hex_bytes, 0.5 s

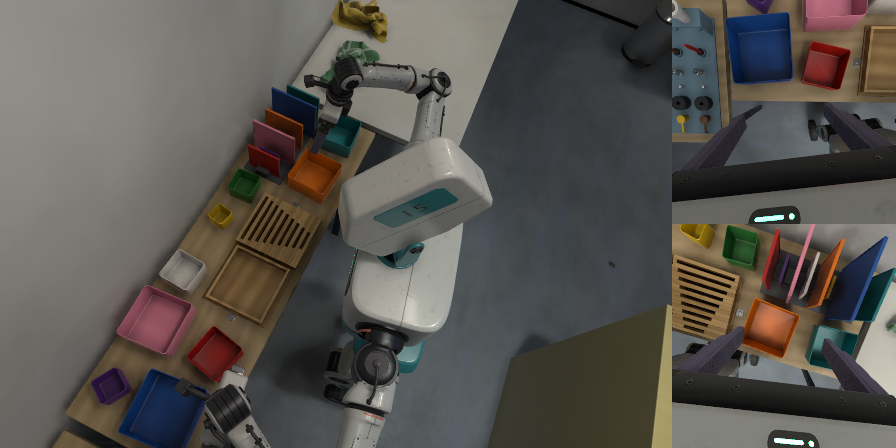R 64 1079 816, -19 98 5, 26 0 96, 128. L -146 1080 54, -18 98 5, 27 0 96, 128. Base. Camera 2172, 9 90 43, 99 -10 0

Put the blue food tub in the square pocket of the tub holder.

8117F57FD8008008000007F67F97F58008008000009957E664E
